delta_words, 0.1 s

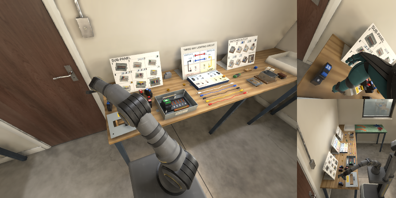R -267 547 532, 2 100 -1, 1 1 100, 72, tips 13 -3 105, 18 81 105, 3 82 105. Base. Camera 682, 0 74 68, 100 0 0

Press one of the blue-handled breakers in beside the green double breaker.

R left 35 down 23 away 1 ccw 7 close 1t500500500i499501500m500500500 B500500500
